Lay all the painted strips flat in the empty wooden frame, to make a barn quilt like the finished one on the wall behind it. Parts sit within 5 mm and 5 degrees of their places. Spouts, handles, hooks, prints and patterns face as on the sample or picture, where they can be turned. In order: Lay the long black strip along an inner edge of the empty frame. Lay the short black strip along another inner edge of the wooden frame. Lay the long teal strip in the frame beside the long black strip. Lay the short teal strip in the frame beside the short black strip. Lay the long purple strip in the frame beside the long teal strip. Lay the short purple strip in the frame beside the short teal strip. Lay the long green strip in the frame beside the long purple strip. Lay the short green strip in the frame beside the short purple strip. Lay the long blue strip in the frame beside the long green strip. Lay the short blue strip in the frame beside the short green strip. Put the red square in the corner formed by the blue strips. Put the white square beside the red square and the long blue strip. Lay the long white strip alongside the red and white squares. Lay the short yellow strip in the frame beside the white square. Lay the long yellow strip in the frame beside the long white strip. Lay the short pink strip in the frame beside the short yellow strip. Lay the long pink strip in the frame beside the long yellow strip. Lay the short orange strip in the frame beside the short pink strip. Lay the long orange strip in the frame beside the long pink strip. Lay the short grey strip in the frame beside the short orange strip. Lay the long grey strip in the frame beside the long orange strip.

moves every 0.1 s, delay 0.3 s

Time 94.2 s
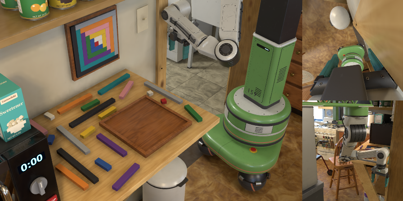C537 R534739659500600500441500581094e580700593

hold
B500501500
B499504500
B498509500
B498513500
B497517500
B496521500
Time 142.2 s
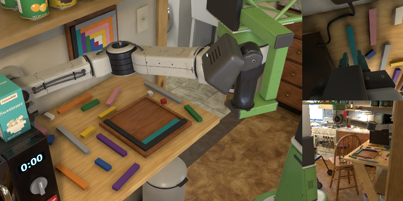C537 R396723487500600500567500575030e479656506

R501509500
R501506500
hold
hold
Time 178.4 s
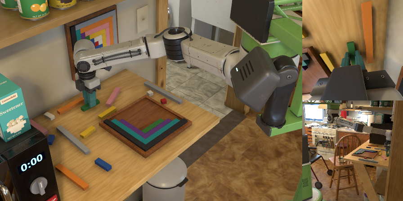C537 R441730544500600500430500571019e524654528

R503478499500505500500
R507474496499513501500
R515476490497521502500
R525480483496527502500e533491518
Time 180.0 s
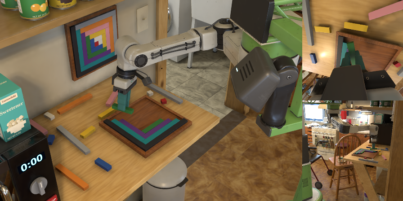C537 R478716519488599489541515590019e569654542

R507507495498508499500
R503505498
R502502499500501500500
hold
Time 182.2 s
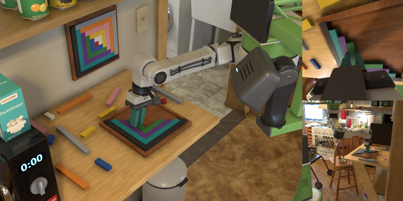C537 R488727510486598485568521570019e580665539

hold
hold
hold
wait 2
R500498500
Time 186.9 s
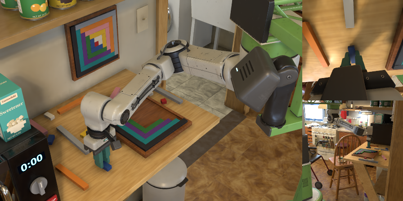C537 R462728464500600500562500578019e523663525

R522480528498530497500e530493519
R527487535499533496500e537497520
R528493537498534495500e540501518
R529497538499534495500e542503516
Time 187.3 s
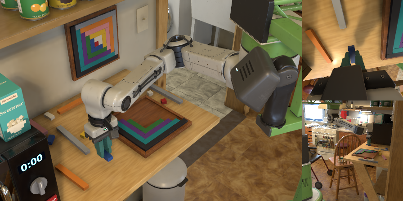C537 R465719468502600498576500565019e527660528

R529498539499534495500e544502514
R529499538500534494500
R529500538500534494500
R529502538500534493500
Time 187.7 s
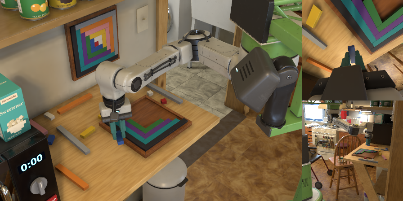C537 R478716485506600494599495515019e548660537

R529503538501533493500
R526504535501531493500e533499503
R523505530501526494500e527497502
R517507523501520495500
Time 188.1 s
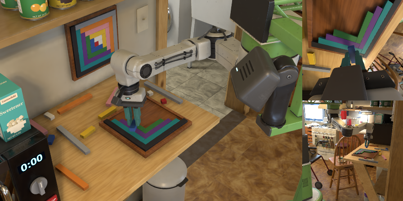C537 R490716501511599489593486466019e565661540

R511507515501514497500
R506506508501508498500
R502505503
hold
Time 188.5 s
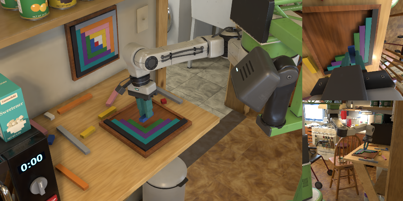C537 R498719513515598486574480436019e574661540

R500501500500500500500
hold
hold
hold
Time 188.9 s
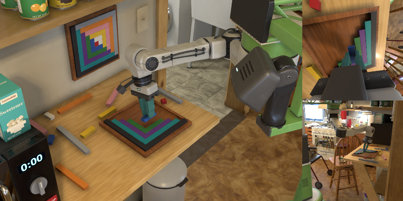C537 R499720514515598486570479432019e575662540

R500507499
R500513498
R500514498
R500510498
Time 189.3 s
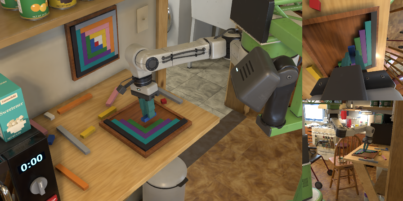C537 R499721515515598486570479432019e575662540

R501507496
R501504495
R501502495
hold
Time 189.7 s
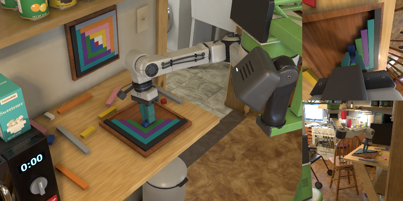C537 R499726513515598486570479432019e575665539

R500501499
R499501501
R499501501
hold
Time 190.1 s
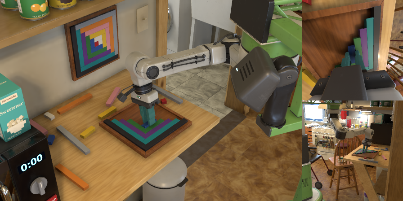C537 R500727512515598486570479432019e575666539

hold
R500500500500500500511
hold
hold
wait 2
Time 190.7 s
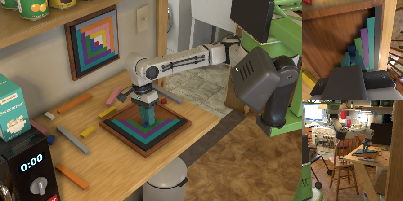C537 R499727512515598486570479432019e575666539

hold
R499495500
R498486500500499501500
R489480498500496502500
R475479495501493502500
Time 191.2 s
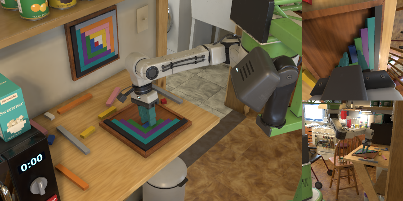C537 R499727512515598486570479432030e575666539

R459483491501491503500e458488501
R447489489501488504500e448490497
R440493488501487505500e442492492
R437496487502486505500e442493488
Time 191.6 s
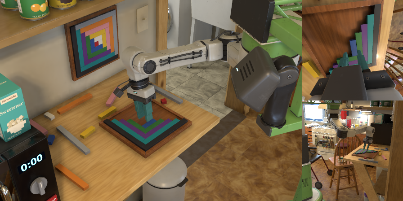C537 R492719511514598487575481437030e565662540

R437497487502486505500e443493484
R437499487502486504500e443495479
R437500487502487504500e445495475
R436501487502487505500e446494471
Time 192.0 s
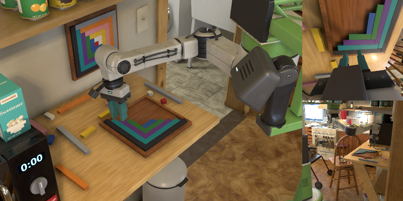C537 R467717505509599491587488452030e541658535

R436502487503486505500e449493467
R437504487503486505500e449493462
R442505488503487504500e453495459
R451507491502489503500e461497460
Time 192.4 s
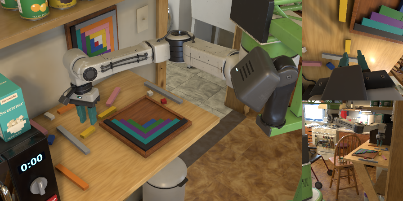C537 R443717500506600494594492468030e523656526

R463509494502491503500
R476510497502494503500
R487509499
R495506500501499501500
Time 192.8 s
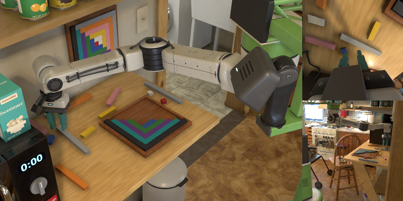C537 R418719494502600498599498487030e500654506

R499503500
hold
hold
R500500501
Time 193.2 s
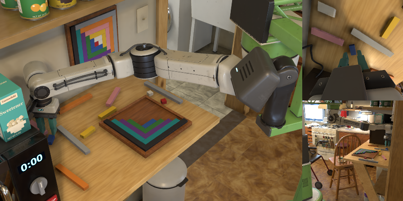C537 R413723493500600500600500492030e498655502

hold
hold
hold
R500507500
R501514500500499500500
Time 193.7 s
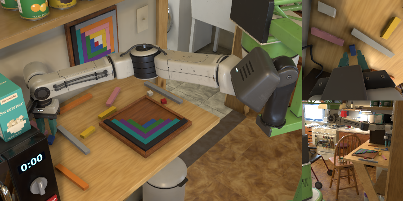C537 R412723494500600500600500492030e498655502

R501516499
R501511500
R500508500
R500505500
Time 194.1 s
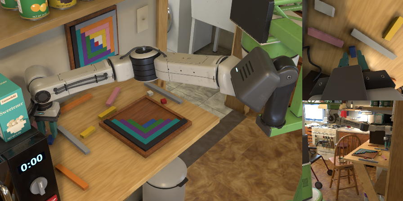C537 R413727494500600500600500492030e498658501

R500502500
hold
hold
hold
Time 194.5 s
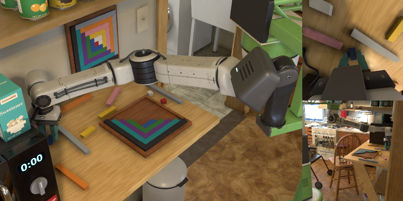C537 R413730493500600500600500492030e498659500

R500499500500500500470
hold
hold
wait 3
R501499500
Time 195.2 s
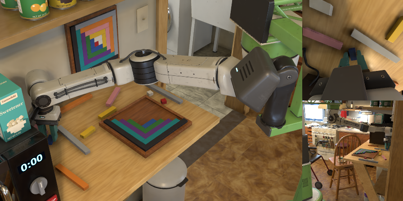C537 R413730493500600500600500492020e498659500

R501491500
R502481501500499500500e503487508
R510472503499495501500
R521469505498490501500
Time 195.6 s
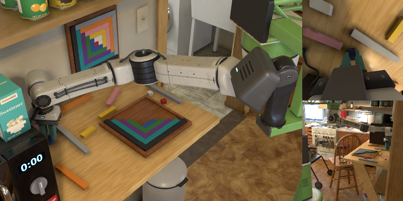C537 R413730493500600500600500492019e498659501

R537474510497486502500
R551483514497483503500e550499550
R559491517497482503500e559501549
R561495517497482503500e561503542
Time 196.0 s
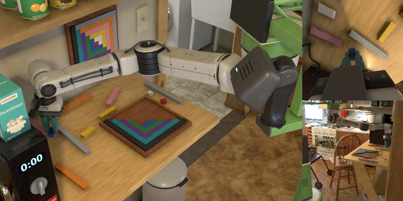C537 R418718495498600499600502502019e507654513

R561498516497482503500
R561499516498481503500
R561500516498481504500e565507523
R561501517498482504500e569504519
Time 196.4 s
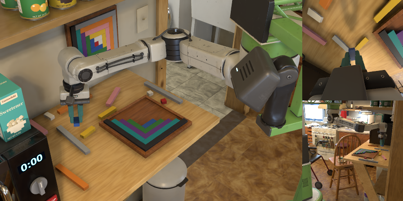C537 R443715502493600494596508527019e532656532

R561503517498482504500e569504513
R559504516499482504500e568505507
R552506513499484504500e561506502
R542508511499487503500e549507498
